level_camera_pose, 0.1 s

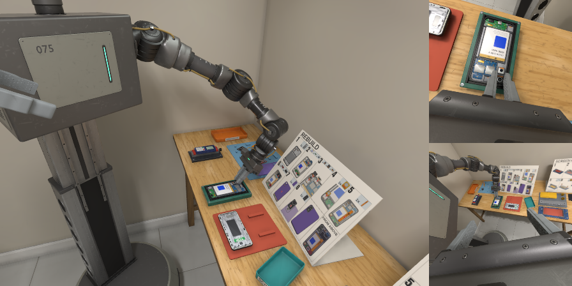R -274 129 353, 60 57 56, 67 3 -74, 110. L 117 677 837, -55 82 -18, -30 0 95, 15. Base. Camera 719, 1 51 86, 100 -2 0
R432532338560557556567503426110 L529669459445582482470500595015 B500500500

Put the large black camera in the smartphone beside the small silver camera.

L529669459445582482470500595030
